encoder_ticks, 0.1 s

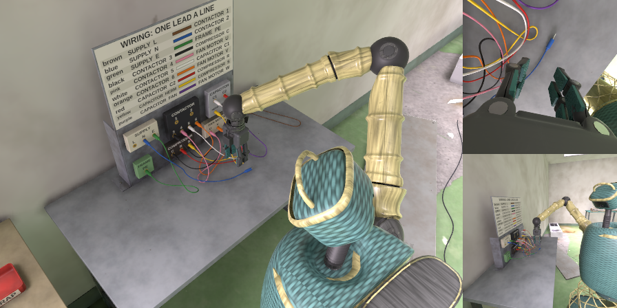R joints 143 36 42 119 -58 -66 140, 620 -158 121, 1 -3 -100, -99 -14 -1, 49. Torso joints 458. Base. Camera -189 483 1193, 55 -42 -72, -61 -79 0
3676,2459,2531,3402,1393,1297,3640,49,458,0,0,2048

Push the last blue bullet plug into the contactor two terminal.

3681,2473,2478,3425,1369,1328,3746,49,457,0,0,2048
